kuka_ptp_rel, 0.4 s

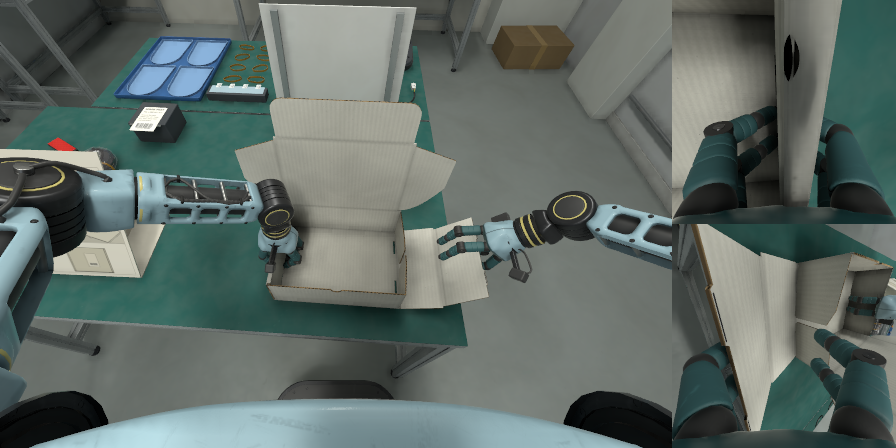R joints 71 76 -105 99 130 -46 -91, 411 -261 90, 6 66 -75, 6 75 66, 63, tips 18 -40 131, 19 39 131, -19 39 131, -19 -40 131. L joints 77 29 -114 90 75 -64 -27, 442 132 16, 0 8 -100, 8 99 8, 7, tips 19 9 130, 19 -14 129, -19 -14 128, -19 9 130. Torso joints 722. Base. Head 0 57. Camera 121 -2 659, 55 0 -84, 0 -100 0

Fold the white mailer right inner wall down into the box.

R: PTP_REL {A1 11.27, A2 -4.94, A3 -1.95, A4 11.29, A5 -20.77, A6 -4.90, A7 30.87}
R: GRIP(61.8)
R: SET_ring({ring_x 0.0, ring_y 1.1, ring_z 0.0})
L: PTP_REL {A1 -0.07, A2 -0.06, A3 -0.01, A4 -0.13, A5 0.00, A6 0.05, A7 -0.04}
L: GRIP(4.1)
